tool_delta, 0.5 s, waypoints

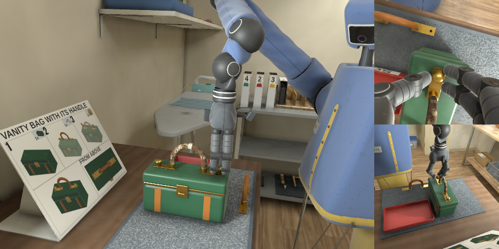R 103 332 789, 0 100 -1, -6 -1 -100, 17, tips 0 -20 176, 15 20 178, -15 19 177. Camera 496, 1 27 96, 100 -5 0

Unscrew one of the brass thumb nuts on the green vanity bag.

R502501499501500576489t500505500i500495500m500496500
